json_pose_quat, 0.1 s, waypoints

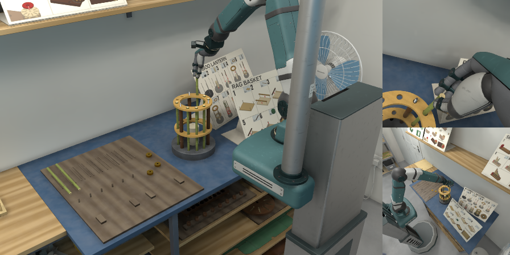R 611 -90 1172, 8 20 -98, 88 -47 -2, 2, tips 16 37 124, 24 54 125, 7 54 125. Base. Camera -541 906 1764, 67 -56 -48, -65 -76 -2
{"arm": {"position": [0.611, -0.090, 1.172], "rotation": [0.063, -0.853, -0.512, -0.085], "gripper": 0.002, "thumb": [0.016, 0.037, 0.124], "index": [0.024, 0.054, 0.125], "middle": [0.007, 0.054, 0.125]}, "base": [0.000, 0.000, 0.000]}

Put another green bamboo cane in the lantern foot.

{"arm": {"position": [0.611, -0.090, 1.167], "rotation": [0.063, -0.853, -0.511, -0.084], "gripper": 0.000, "thumb": [0.016, 0.042, 0.122], "index": [0.023, 0.052, 0.124], "middle": [0.006, 0.051, 0.123]}, "base": [0.001, 0.000, 0.000]}
